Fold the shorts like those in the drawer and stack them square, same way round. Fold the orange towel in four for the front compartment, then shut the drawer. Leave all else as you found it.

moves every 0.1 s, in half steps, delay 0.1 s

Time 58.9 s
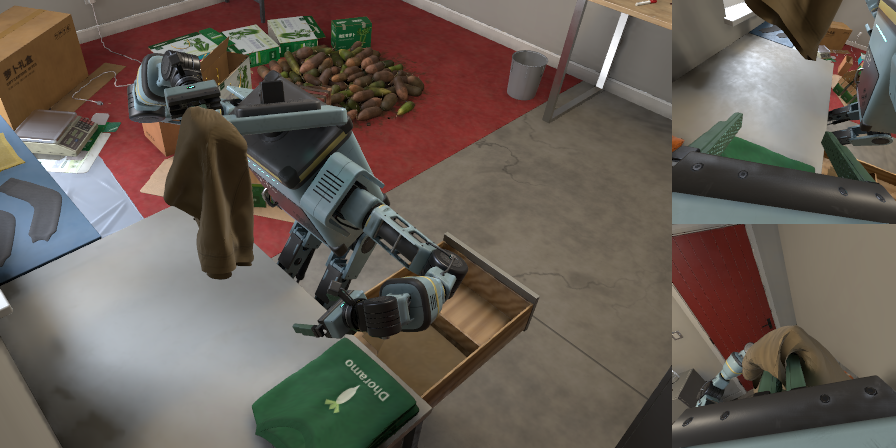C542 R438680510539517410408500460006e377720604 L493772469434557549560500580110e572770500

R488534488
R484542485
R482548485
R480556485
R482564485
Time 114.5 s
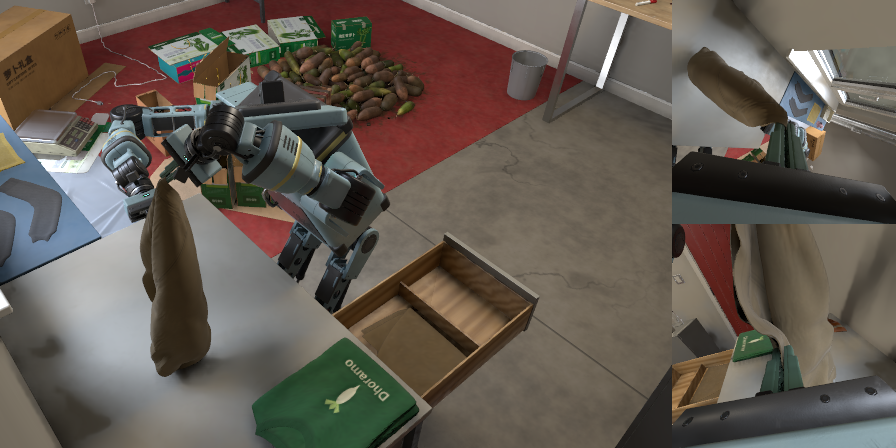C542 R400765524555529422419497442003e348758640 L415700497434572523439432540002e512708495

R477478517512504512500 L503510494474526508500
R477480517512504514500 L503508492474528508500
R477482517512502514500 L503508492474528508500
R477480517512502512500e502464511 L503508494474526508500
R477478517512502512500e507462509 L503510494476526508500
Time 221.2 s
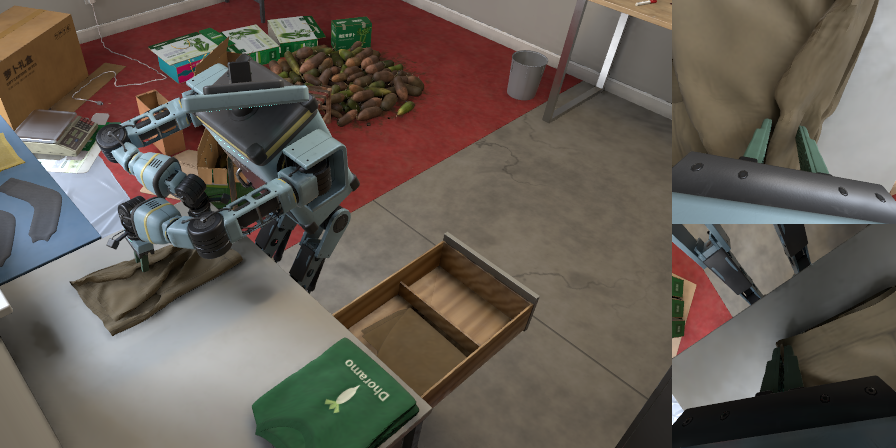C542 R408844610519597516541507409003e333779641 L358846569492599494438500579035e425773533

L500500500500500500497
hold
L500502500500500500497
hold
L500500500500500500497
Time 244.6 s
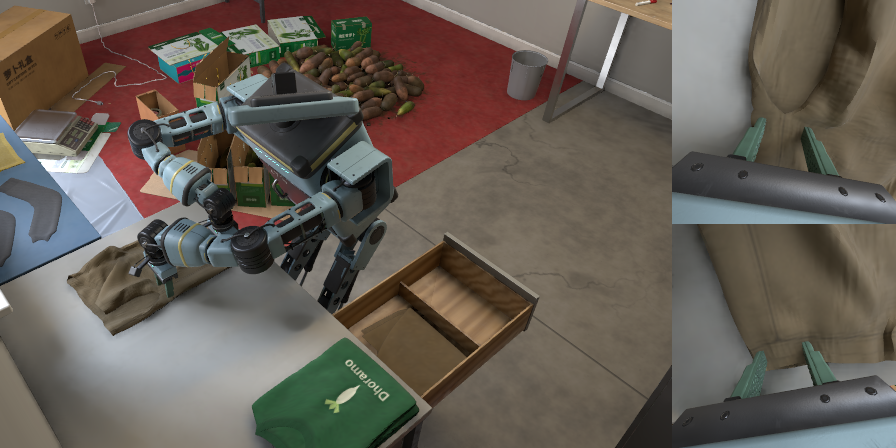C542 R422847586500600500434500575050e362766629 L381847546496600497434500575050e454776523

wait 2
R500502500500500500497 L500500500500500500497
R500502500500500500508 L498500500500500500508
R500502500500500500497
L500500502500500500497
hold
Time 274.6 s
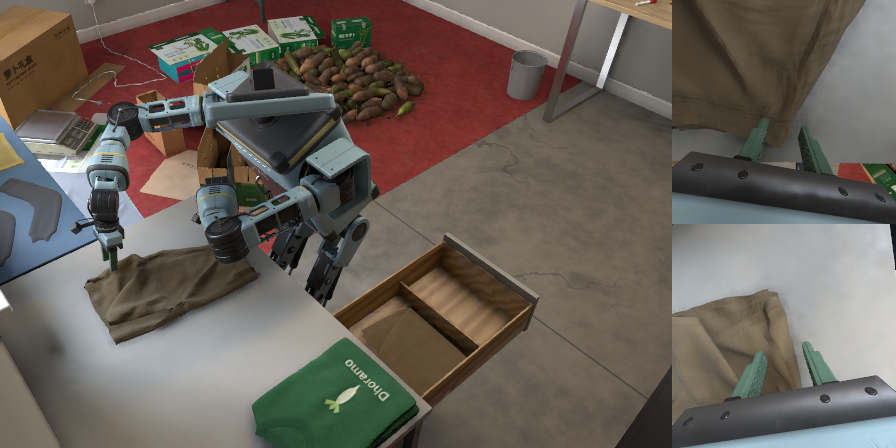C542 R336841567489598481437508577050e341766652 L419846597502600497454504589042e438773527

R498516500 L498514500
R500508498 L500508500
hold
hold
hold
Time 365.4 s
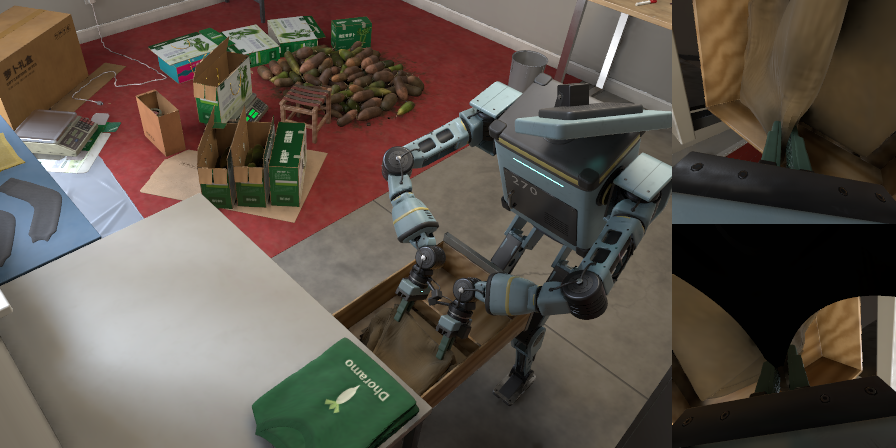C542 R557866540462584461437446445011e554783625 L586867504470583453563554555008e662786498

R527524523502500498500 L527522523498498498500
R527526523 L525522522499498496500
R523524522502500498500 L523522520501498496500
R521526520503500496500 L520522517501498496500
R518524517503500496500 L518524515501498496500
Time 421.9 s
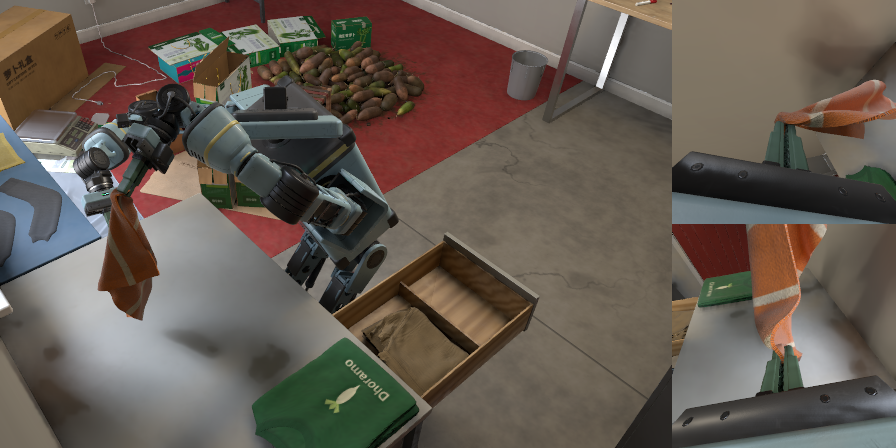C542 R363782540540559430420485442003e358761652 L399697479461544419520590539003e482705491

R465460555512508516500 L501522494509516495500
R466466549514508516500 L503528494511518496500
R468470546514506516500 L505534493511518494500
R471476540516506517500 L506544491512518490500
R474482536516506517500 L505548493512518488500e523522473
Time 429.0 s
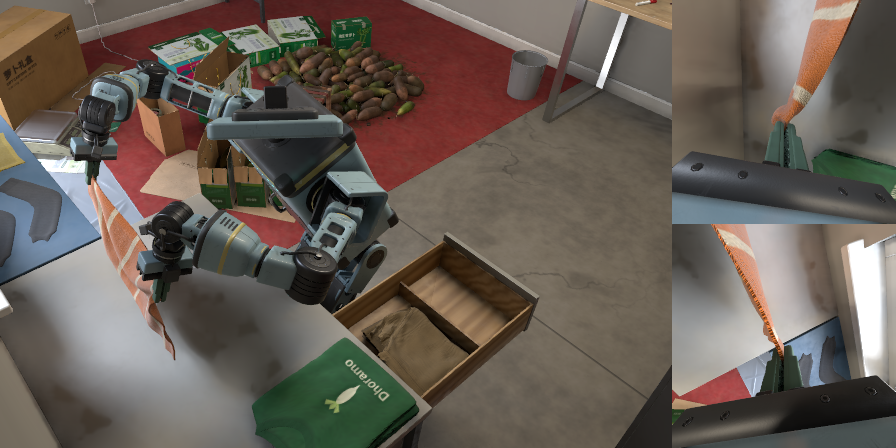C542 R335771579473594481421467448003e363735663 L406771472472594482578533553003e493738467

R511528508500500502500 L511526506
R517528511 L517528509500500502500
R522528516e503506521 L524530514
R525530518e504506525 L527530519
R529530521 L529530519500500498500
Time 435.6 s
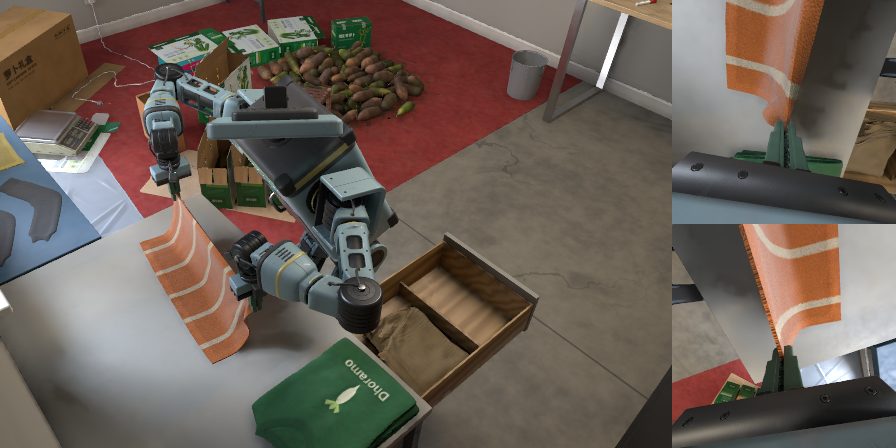C542 R380813615500600500417500444003e370752692 L455813503499600500583501556003e520756462

R483512489506500491500 L483510489506500491500
R480514489508502489500 L480512487506500489500e476496496
R478516486508500489500 L478512484508500489500
R476520484508500489500 L474516484508500487500
R476520484508500487500e485500465 L474520484508500487500
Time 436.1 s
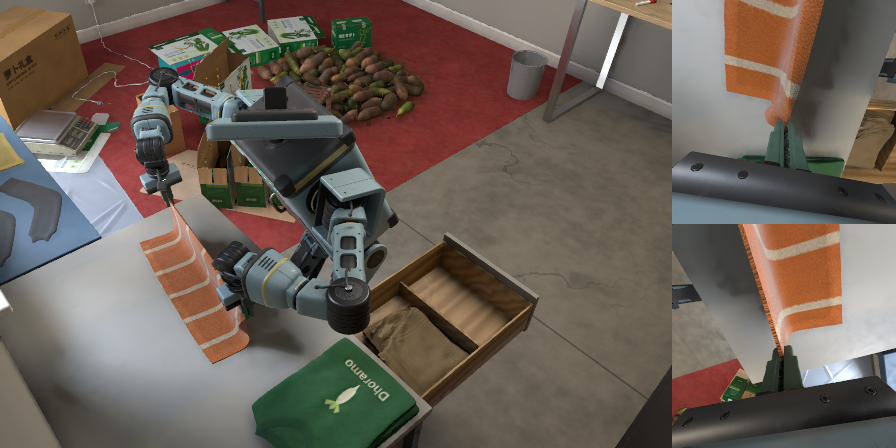C542 R375817612509599506417511445003e366753686 L450816500509599506582490556003e514756462

R474524484508500487500e486500463 L475522482508500487500
R472524483508500489500 L473522481508500487500
R474526484508500489500 L472526483508500489500
R474528484508500487500 L472530483508500489500
R474530484508500487500 L474530484508500487500
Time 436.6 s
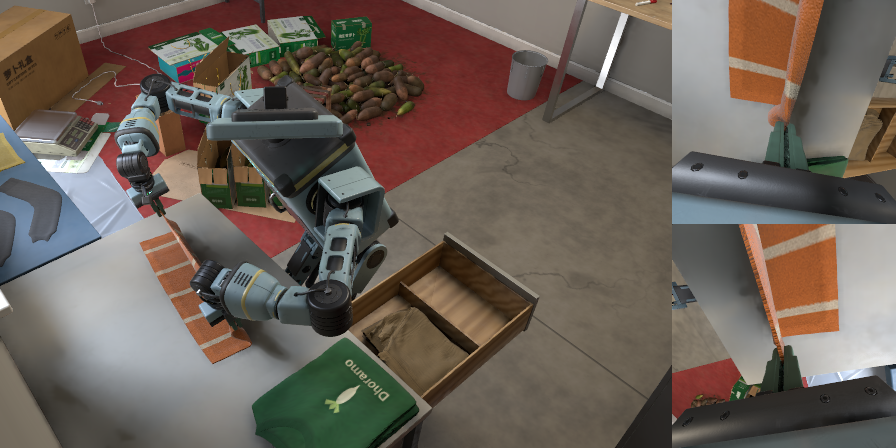C542 R369824607520597513419524446003e363754677 L443823495520597513580476554003e504758462

R474530484508500489500 L474530484508500487500
R476532486508500489500 L476532484508500489500
R476532486508500489500 L476534484508502489500
R478534486508500489500 L476536484508502489500
R480534487508500489500 L476534486508500489500e462514510
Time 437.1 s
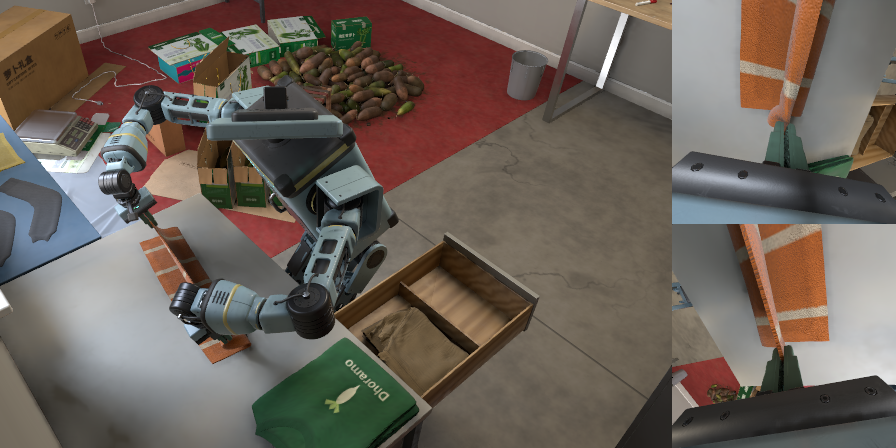C542 R362832603531593520423537448003e359759666 L436832490531593520577463551003e493763463

R480532489506500491500 L480532489506500491500e464512510
R482530489505500493500 L483530489505500493500
R485526492e497510469 L487528490505500495500
R489522492503500496500 L487526492503500496500
R491518492503500496500 L489522494503500496500
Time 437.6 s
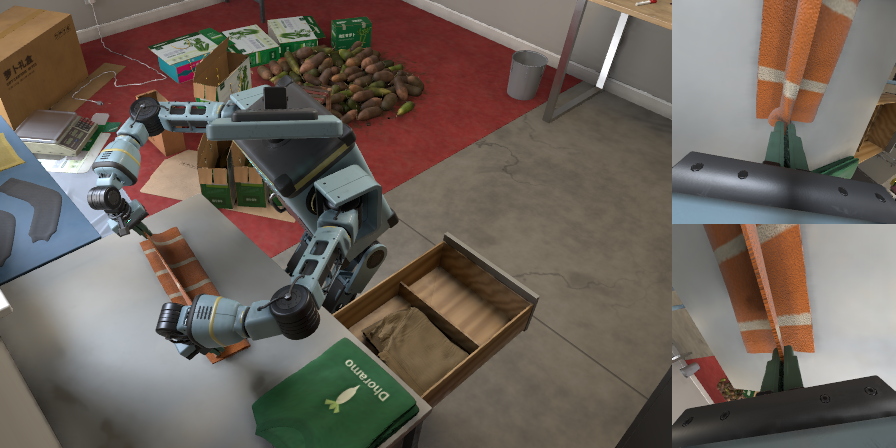C542 R358840600537590525426544450003e358764657 L431840487537589525574455550003e484768466

R493518495503500496500 L491518494
R492514497 L493512495500500498500
R494510497502500498500 L494510497500500498500
L498506498
R500502500
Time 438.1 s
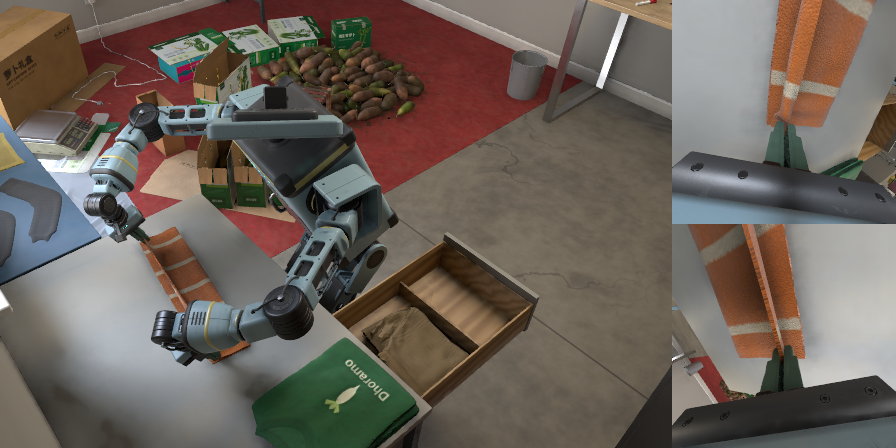C542 R356844599539588526427547451003e358766652 L429844486539588526573453549003e480770468

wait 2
L500500500
hold
R502494502500500500500 L502494500
R504486503498500502500 L504486503
R506480503 L506478503500500502500
R508476503500500502500 L509474506498500502500
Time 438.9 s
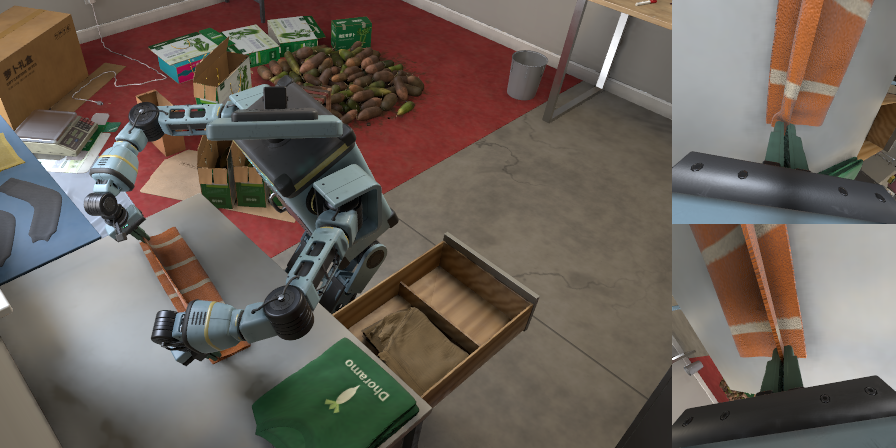C542 R356843599539589526426546451003e358766653 L430843486539588526573453549003e481770468

R508470503500500502500 L509468506498500502500
R509464506497500504500 L511464506497500504500
R511458508497500504500 L513458506497500504500
R513454508497500504500e502470525 L515452508497502504500e524470492
R515454508497500504500 L515450508497502504500e526468492
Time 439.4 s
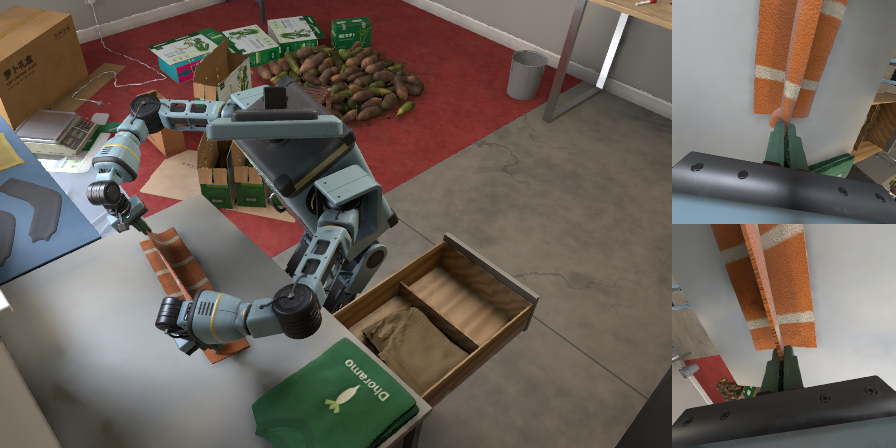C542 R358834601536590524425543450003e358761659 L432834488536590524575457551003e486766465

R517456509497500504500 L517452509497500506500e528474492
R517456511497500506500 L518452511497500506500e530478493
R518456513497500506500 L520454513495500505500e527480494
R520456513495500505500 L520454513495500505500e529480495
R520458511495500505500 L520454511495500505500e527476496
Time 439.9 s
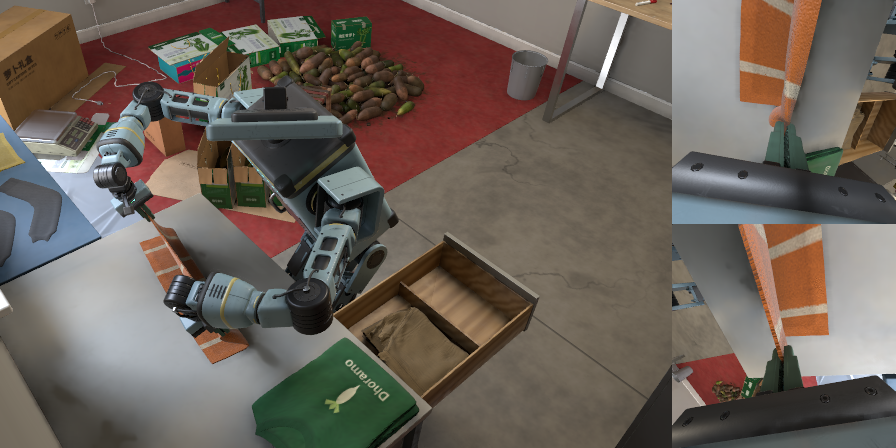C542 R363822603531593521423537449003e360754666 L436821491531593521577463552003e493759463

R520460511495500507500 L522456512495500505500
R520460513497500508500 L522458514495500507500
R522466516497500506500 L524464514497500508500
R522468514495500505500 L524466514497500506500
R522474514495500505500 L520470513495500505500
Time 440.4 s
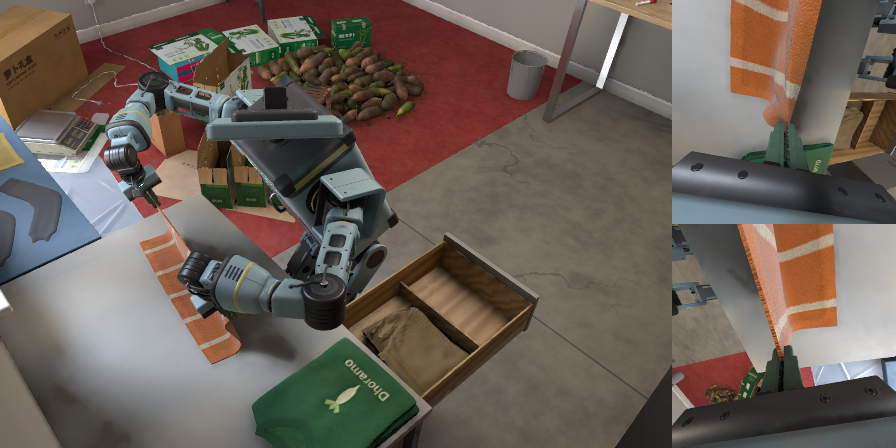C542 R368812606525595517421531447003e362750673 L442809495525595517579470553003e501753462

R518478513497500506500 L518476511
R517482511 L517482509497500504500
R513484508497500504500 L515484508497502504500
R511488506 L513486506
R507492505 L509490506498500502500
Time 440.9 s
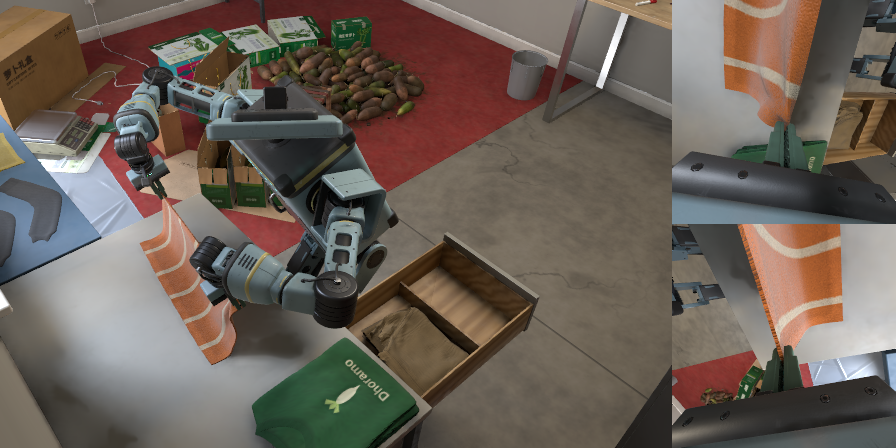C542 R373806609521597514420526446003e364748679 L447803498521597514580474554003e507751462

R504496503
L500498500
hold
hold
hold
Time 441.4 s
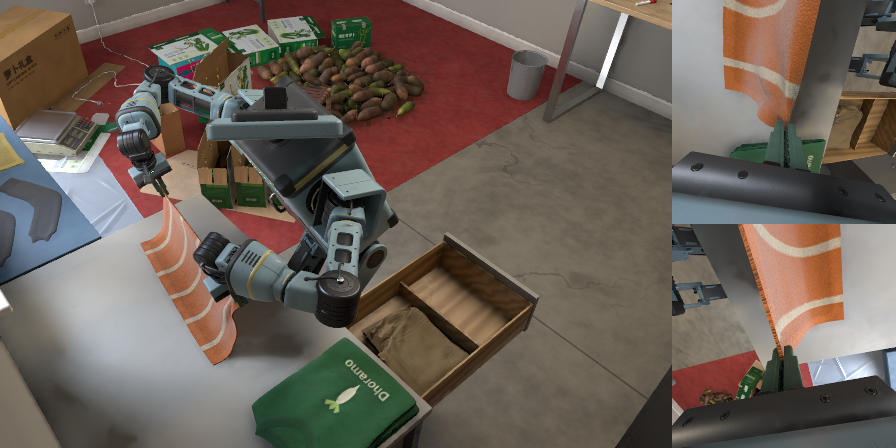C542 R374805610521597514419525446003e364748680 L448802498521597514581475554003e508751462

hold
hold
hold
R503502505500500502500 L506504503498500500500
R509506508 L509508506496502499500
R513512510498500502500 L515512508492502499500
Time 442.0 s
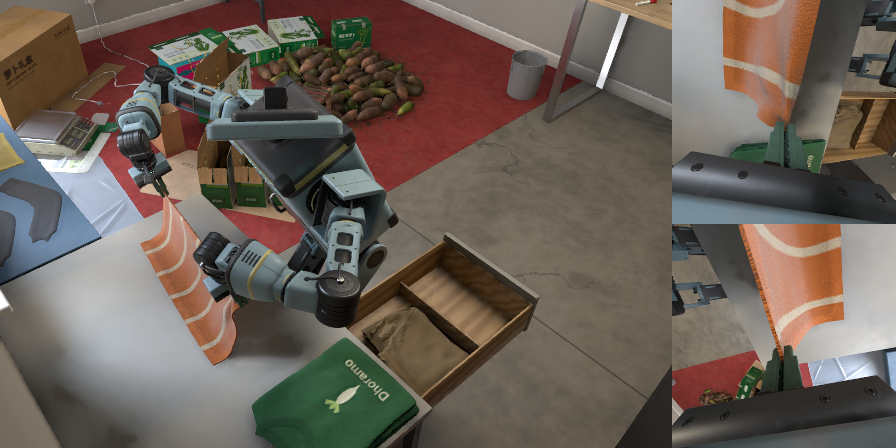C542 R375805610521597514419525446003e365748680 L448802499521597513581475554003e508751462

R516516513497500504500 L519514509490502496500
R520518515 L524518512488502496500
R523522518 L528522515486502496500e500494500
R525524518500500502500 L530526517486504496500
R527526521 L530526517487504494500
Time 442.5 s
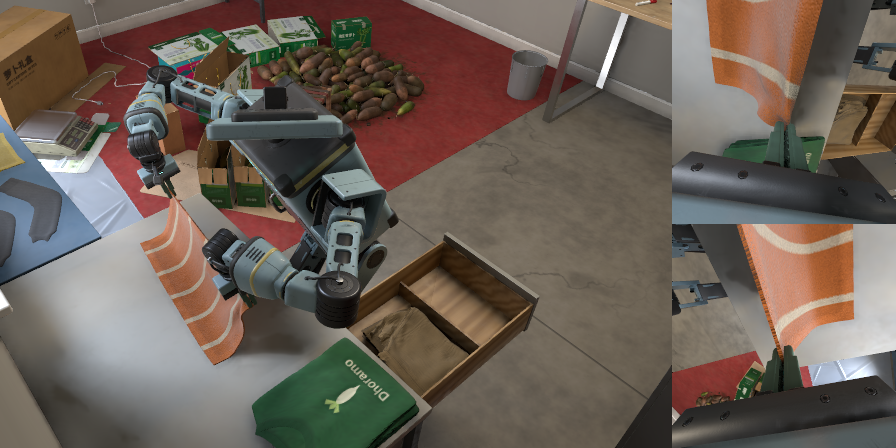C542 R380809614519597513419523446003e366750684 L454806502524597504581478554003e508751462

R527528521 L530528517489502492500
R525528520 L530528515491502492500
R525530520500500498500e506504513 L530530515493502493500
R525530518503500496500e504506511 L528532515493502493500
R523530518 L528530517495502491500
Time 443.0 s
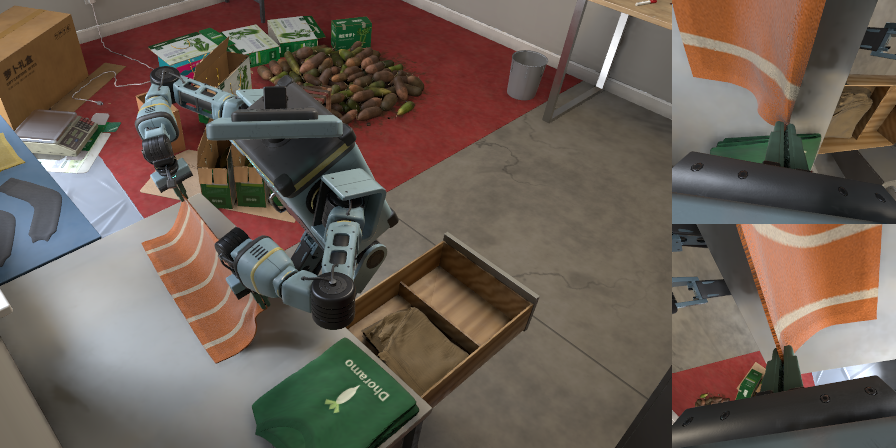C542 R387817619519597512419523446003e368753688 L462814507530595495581478554003e505753462

R521530518503500496500 L524528516497502491500
R520526515503500496500 L522528514499502494500
R516522513503500496500 L518524511501502496500
R513518510502500498500 L515518506501500496500
R509514508502500498500 L512512504
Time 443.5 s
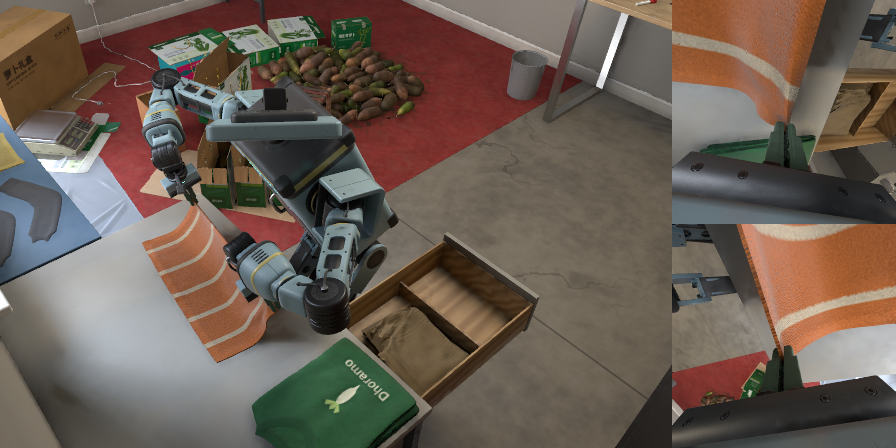C542 R393824623522596514420527446003e368757690 L468821511535593493580474553003e502757462

L506508503e498498502
R500502502
hold
L500500498500500498500
hold
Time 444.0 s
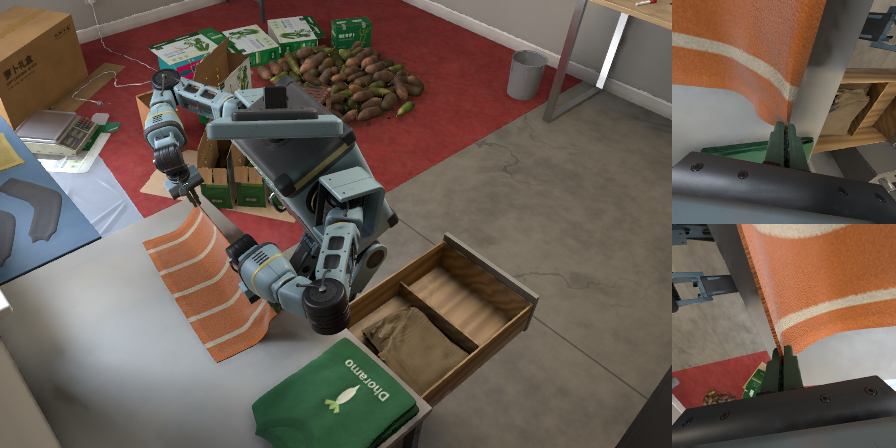C542 R394826624523596515420528447003e368757690 L469823512536593493580473553003e502757462

hold
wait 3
R501506504 L504508501
R507514507502500498500 L509516506502500500500
R514522512503500496500 L517524509504500499500
R518530513503500496500 L522530512506498499500
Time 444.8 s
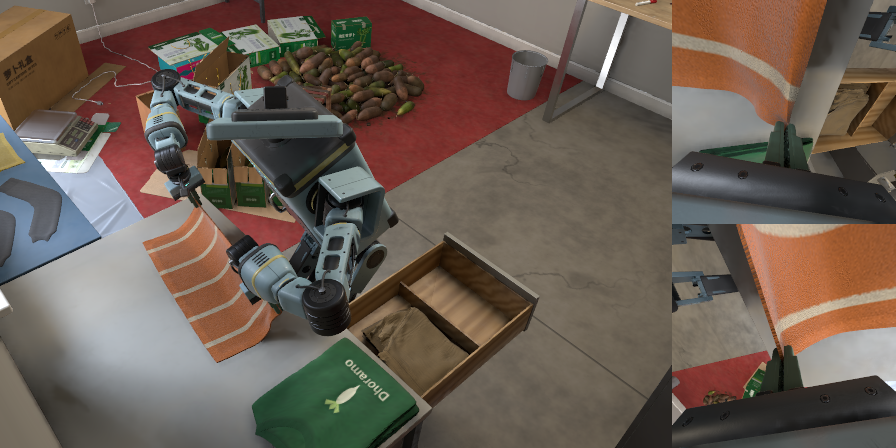C542 R395827624524596516420529447003e368758690 L470825512537593494580472553003e502758462

R520534515503500496500 L522536514506498499500
R518534515 L522538514506498499500
R516534515503500496500 L520538511507498497500
R514532512505500497500 L517536511507498497500
R511528510 L513530508
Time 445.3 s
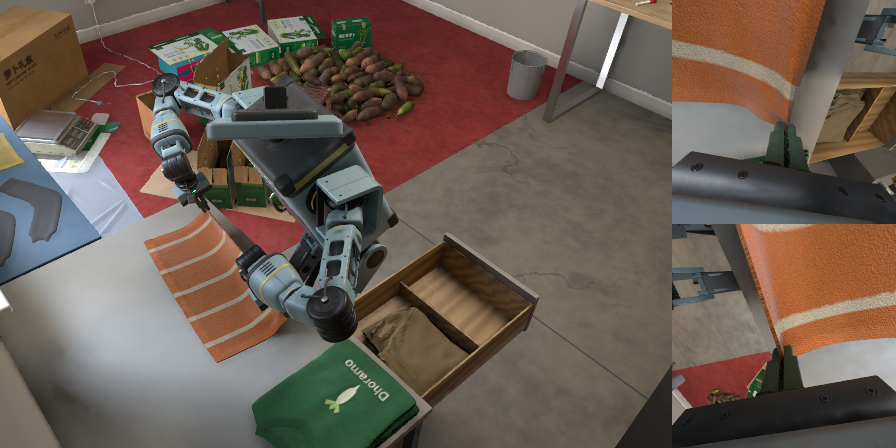C542 R400836628527595517421532447003e368762690 L476834516538592500579468553003e505764462

R509520508502500498500 L509522506504500501500
L506512501
hold
L500500498500500498500
hold
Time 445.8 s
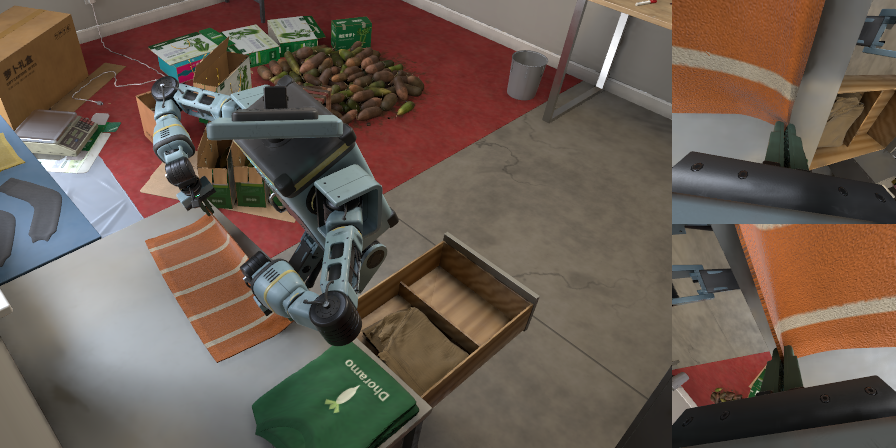C542 R403840629528594519422534448003e368764690 L478839517538592503578466552003e507767462

hold
hold
R496496499 L498496498
R494492497502500498500 L495490495500500498500
R490488496503500496500 L491486492503500496500
R489484494503500494500 L489482492503500496500
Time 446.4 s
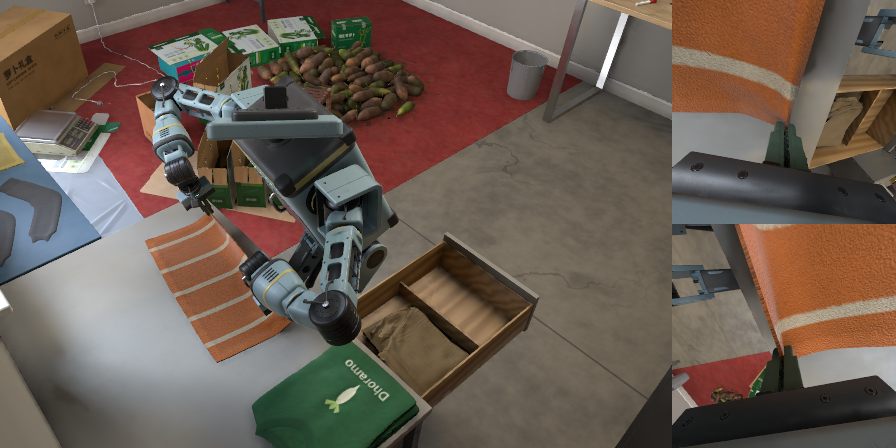C542 R402839629529594519422535448003e368763690 L478838517539592503578465552003e507767462

R487480492503500494500 L487480490503500494500e494480497
R485478492505498495500 L486478488503500494500e494484499
R480478489505498495500 L480476485505500493500e492488501
R476478486505500495500 L476478484505500493500e488486500
R474482484505500495500 L471482481505500495500
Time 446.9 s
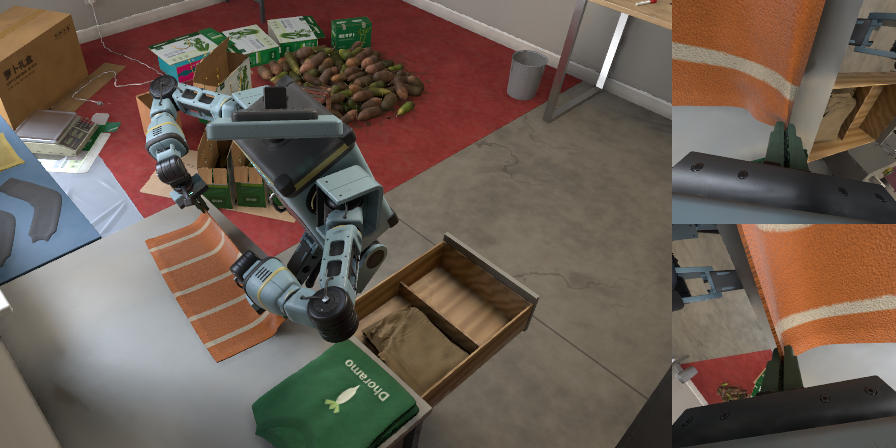C542 R399834627533592522424540449003e367762687 L474832515543590506576460551003e505763462

R471486481505500495500 L469486479505500495500
R469490481505500495500e489490478 L467490477507500495500
R467494479503500494500e490492476 L467494477507498495500
R467498479503500494500e490496476 L467498477505498495500
R467500479503500494500e490498476 L465500476505500497500
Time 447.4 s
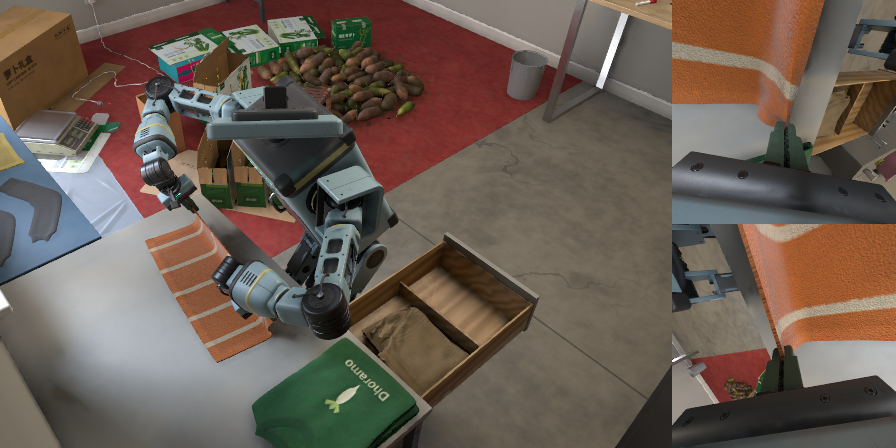C542 R392831622538589525426545450003e364760682 L466829509547588511574454550003e502761462

R467502480503500496500e490496472 L463504476504500499500
R467506480 L463508476504498499500
R467506479502500498500 L465510478
R467506479 L467510479504500501500
R469508481502500498500 L469510479504500501500
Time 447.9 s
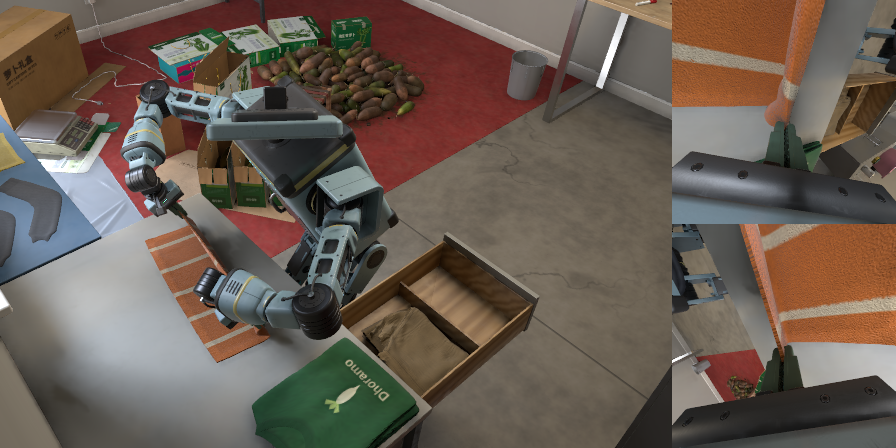C542 R383832617540588527427548452003e362760675 L457831503548586514572451549003e496762463

R474508484 L471508481504498501500
R478506486 L476506484
R482504489500500498500 L482506487502500498500
R485504492 L485504490502500498500
R489504494 L487504492
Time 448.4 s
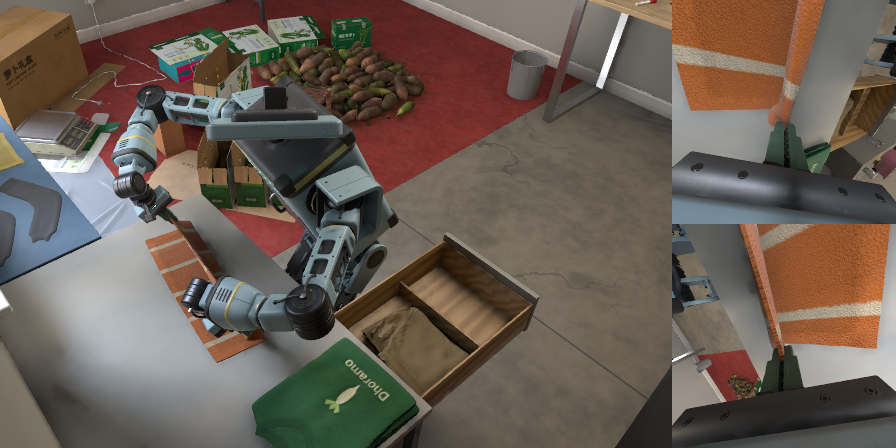C542 R377834612542587528428550452003e360761670 L450833499548586517572450548003e492764464

R494500497
hold
R500500500
hold
hold
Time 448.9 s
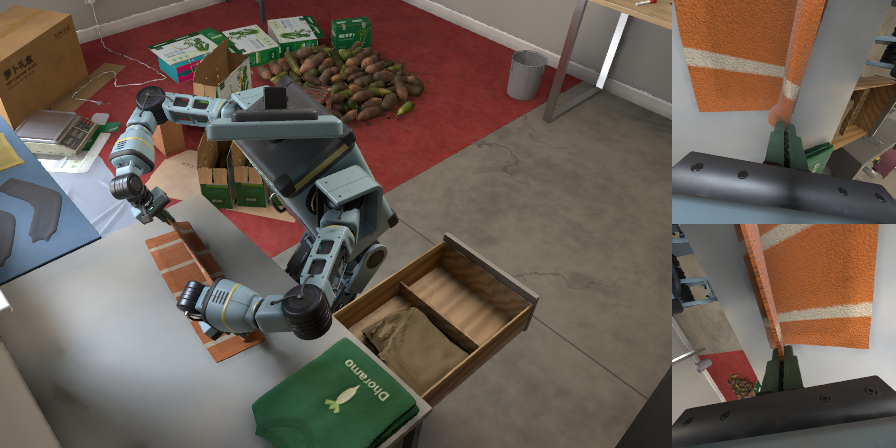C542 R375835611542587527428550452003e360761669 L448834498548586518572450548003e491765464

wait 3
R492502497 L496502497502500498500
R485506492502500498500 L493504495505498495500
R478508484 L489508492509498493500
R473512481502500498500 L485510490511498492500
R469514479503498496500e495502467 L483512489512498490500
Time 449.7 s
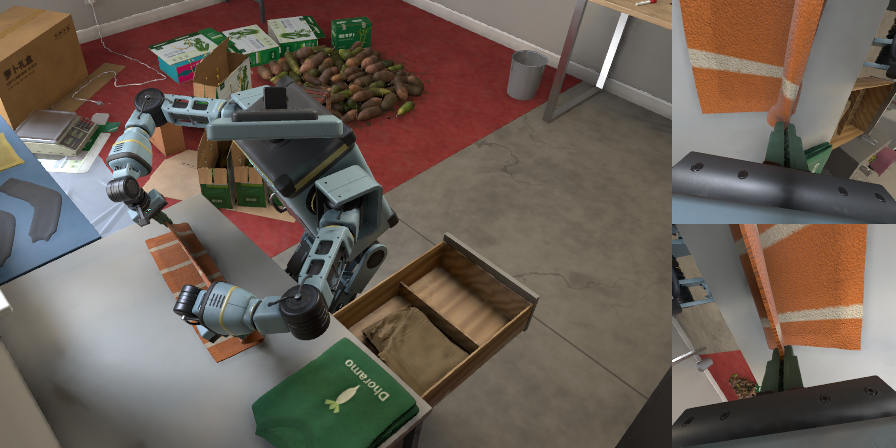C542 R372836610542586528428551453003e359762666 L447835497550584521570446547003e489766464

R467514479 L482514489512498488500
R465518478500500498500 L482514489512498488500
R467522480 L483516489512498490500
R469520481 L485516492509498491500
R472520483 L487516494509498491500
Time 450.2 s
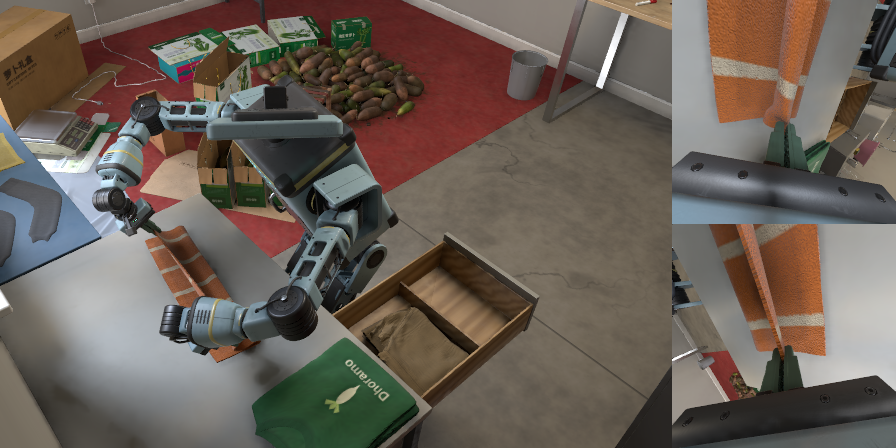C542 R364840604544585529430553453003e358764657 L442838494558576531563435542002e482770467

R480518487 L489512494507498493500
R485512492 L493508495505498495500
R493506495 L496504497
hold
hold
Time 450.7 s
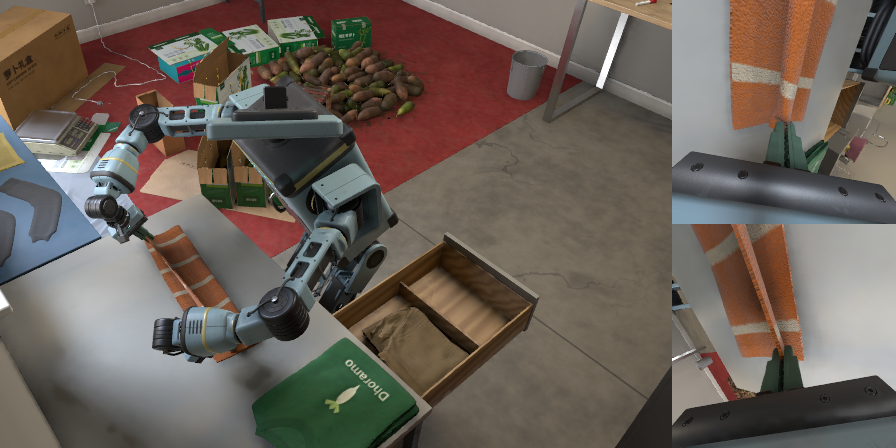C542 R359844601544585529430553453003e358767652 L440841493561570537559429539002e477774470

hold
R498498502500500500525 L500500498500500500525
hold
R498496500 L498498500
R498496498 L498496500
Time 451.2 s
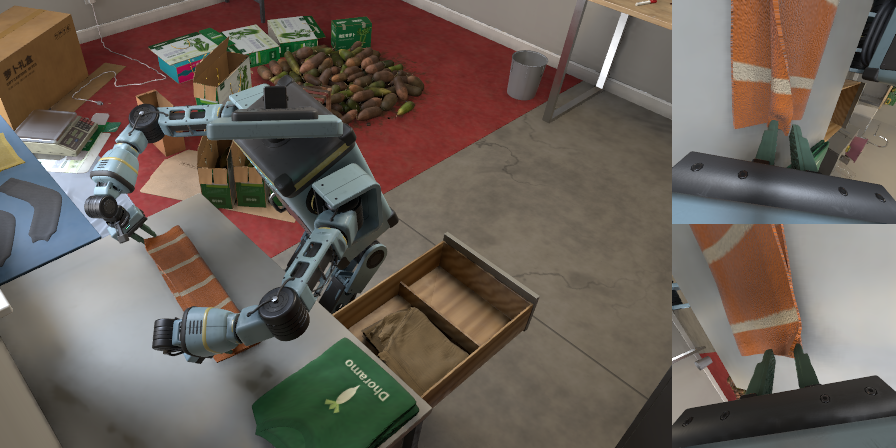C542 R359844601544585529429553453028e358767652 L440841492561571536559429539024e478774469

R498496498
L500498500
R500498498 L500498500
hold
hold
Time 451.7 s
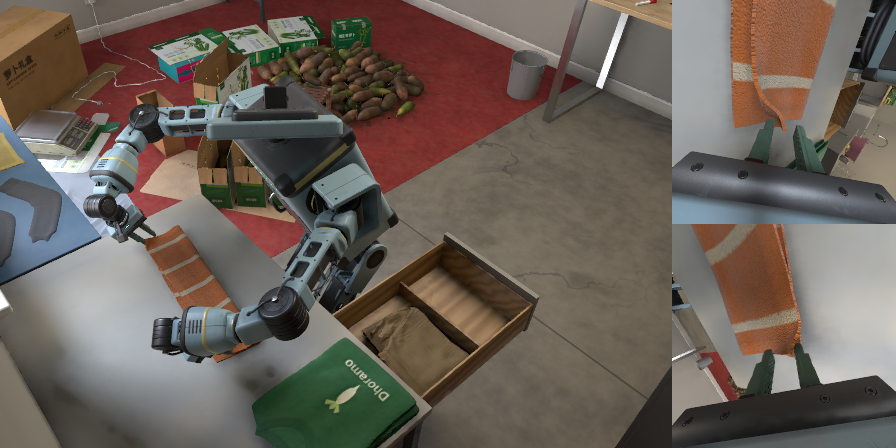C542 R358843600544585529430553453028e358767652 L440840492561571536559429539027e477773470

hold
R498500500 L496502497500500502500e492492501
R496500497 L491502494e489492502
R493500495500500502500 L485502492497500504500e491498503
R491500494 L483504491497500506500
R489500492500500502500e500494490 L480504489497500506500
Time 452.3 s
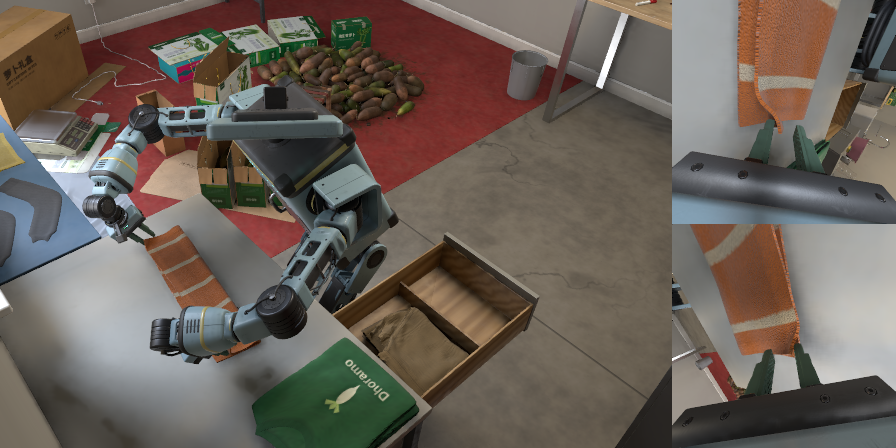C542 R357843600544585529429552453028e358767651 L438841491560572536560430540027e476772470

R487500492498500502500e500492490 L478504486497500506500
R485498492497500504500 L474504484494498509500
R485494490497500506500 L472502483494498513500
R485490490494500509500 L472498483492498515500
R483486489492500511500 L474494484491498519500
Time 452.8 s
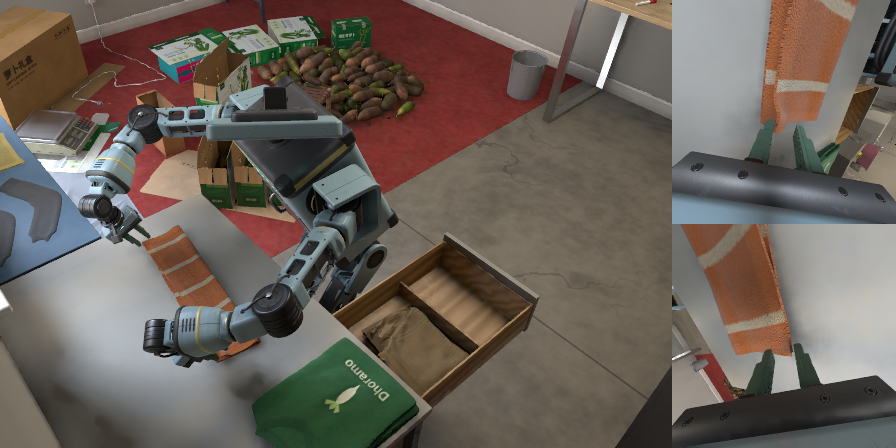C542 R354843598541587528428550452028e358766649 L432842487554577533564437543027e474772471

R487478492492500511500 L478484486489498520500
R492472497492500513500 L483476489486498522500
R500460502490500515500 L493462495486500524500
R505452507490500515500 L500452500486500524500e544458481
R507448507490500515500 L504450503486500522500
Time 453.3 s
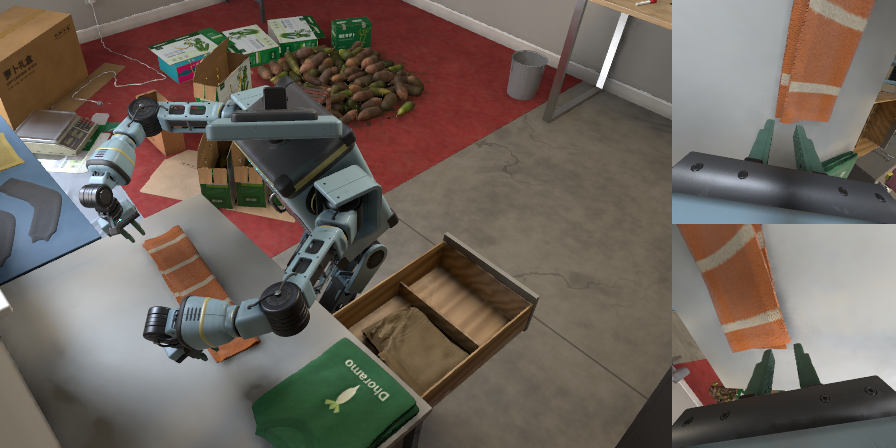C542 R351836596531593521423537448028e358761655 L426836484537589525574455550027e480767468

R509452508492500513500 L506452503487500518500
R507460507494500511500 L506458503489500517500
R505464507494500509500 L504462501490498515500
R505472507495500505500 L504470501492498511500
R503480505495500503500 L502480502495500507500
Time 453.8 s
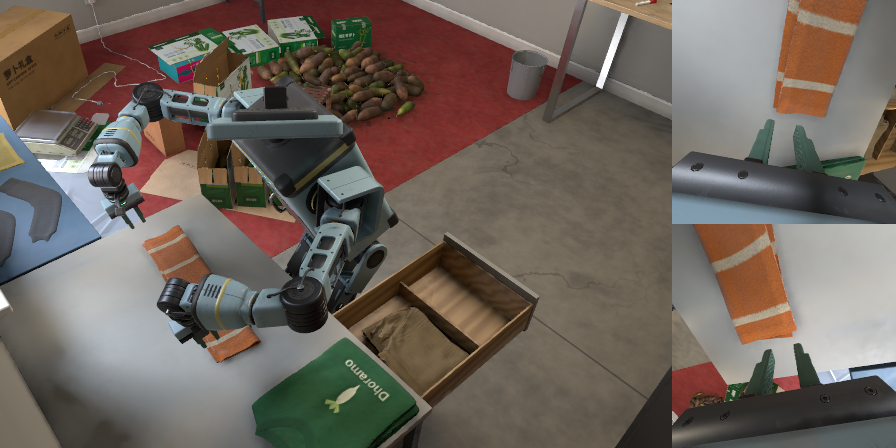C542 R353824598519597513419524446028e359754664 L427824485521597514580475554027e490758464

R502488502 L500490502
R500496500500500502500
L500500498500500500500
hold
R500500500500502500527 L502500500500500500527
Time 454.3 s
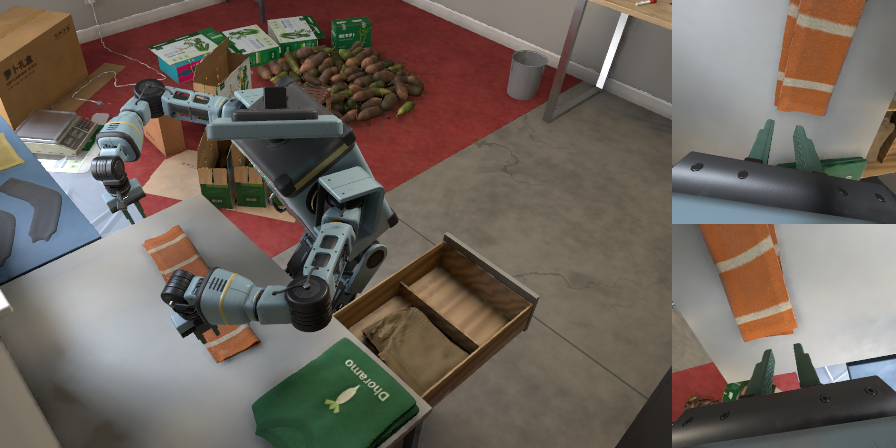C542 R353821599517598512419521446028e360753667 L427821485517598512581479554027e492757464

R502502500500504500500e500492498 L502500498
R504502503500508500500 L505500495
R504502503500514502500 L509498491500500502500
R504502503500518502500 L511496492499500504500
R506504503500520502500 L514498490
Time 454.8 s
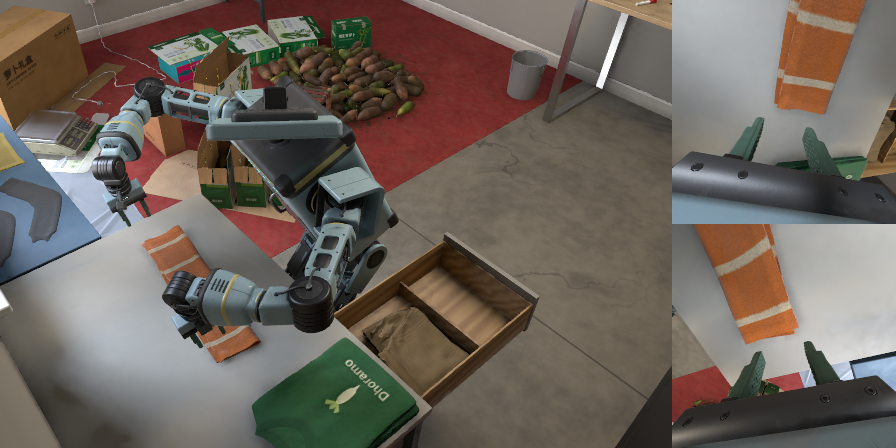C542 R354821599517598510415520451055e360752667 L429821484517598512581480554054e494757463

R507506505502522502500 L516498488502500502500
R509506508501526504500 L519498485501500504500e527494496
R509508508499530504500 L521498483
R509508506499534504500 L523496481501500504500
R511508508501536504500 L526496480501500504500
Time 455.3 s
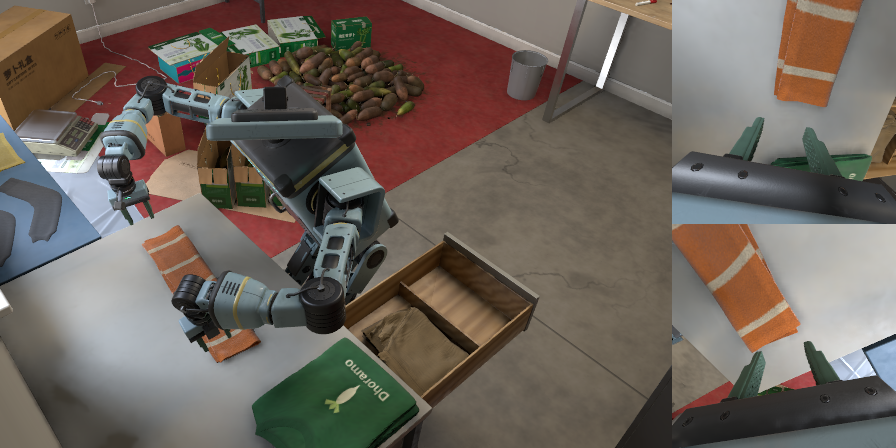C542 R356823600516598507406517471055e361753671 L433820481514598512582482554054e501757462

R511508508501536504500 L526496480501498504500
R511508508501536504500 L526496480499500504500
R511508508499538504500e506494515 L526496480499500506500
R511508508499538504500e506496515 L526496480501500506500
R511510508501536504500 L526496480501500504500
